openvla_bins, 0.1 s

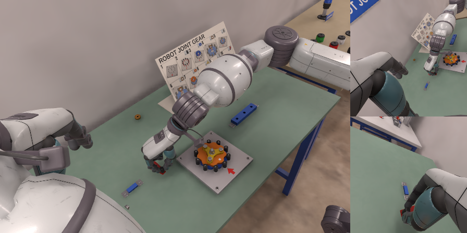R -48 173 886, 7 70 71, -98 20 -9, 0, tips 21 43 153, 25 71 155, 8 54 81. L -163 94 415, 9 71 70, 8 69 -72, 119, tips 21 14 152, 30 -130 154, 6 -130 154. Base. Camera 820, -9 -71 -70

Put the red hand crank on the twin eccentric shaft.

148 120 126 128 128 129 0 128 128 128 128 128 128 128 129 127 128 128 128 128 128 128 255 128 128 128 128 128 128 128 128 128 128 128 128
